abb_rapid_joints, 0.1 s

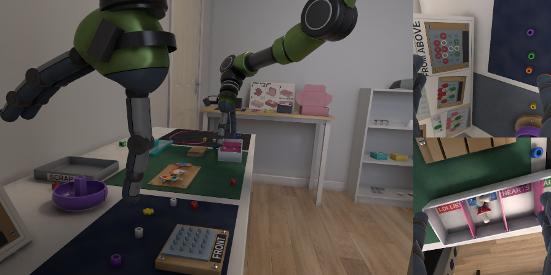R joints 39 5 71 32 -99 54, 392 -400 57, 0 0 -100, -8 -100 1, 126, tips 0 -74 146, 12 73 147, -12 73 147. L joints 8 -9 105 -1 -105 -8, 451 265 162, 50 0 -87, -87 0 -50, 126, tips 0 75 145, 12 -74 147, -12 -74 147. Torso joints 832. Base. Camera 257 520 233, 21 -96 -19, -97 -22 4
T_ROB_R: MoveAbsJ [39.2,5.1,70.9,32.2,-99.5,54.1], vmax, fine, tool0;
T_ROB_R: g_MoveTo 126.1;
T_ROB_R: Set_thumb [0.0,-74.4,146.0];
T_ROB_R: Set_index [11.5,73.1,147.0];
T_ROB_R: Set_middle [-11.5,73.4,147.0];
T_ROB_L: MoveAbsJ [7.9,-9.1,104.7,-1.5,-105.5,-8.3], vmax, fine, tool0;
T_ROB_L: g_MoveTo 126.1;
T_ROB_L: Set_thumb [0.0,75.2,145.4];
T_ROB_L: Set_index [11.5,-74.1,146.5];
T_ROB_L: Set_middle [-11.5,-74.1,146.5];
Set_torso [831.5];
Set_base [0.0,0.0,0.0];

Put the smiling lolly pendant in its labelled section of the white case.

T_ROB_R: MoveAbsJ [37.6,4.6,71.4,32.7,-98.9,55.2], vmax, fine, tool0;
T_ROB_R: g_MoveTo 120.3;
T_ROB_R: Set_thumb [0.0,-67.4,145.5];
T_ROB_R: Set_index [11.5,66.1,146.5];
T_ROB_R: Set_middle [-11.5,65.9,146.5];
Set_base [0.1,-0.1,0.0];
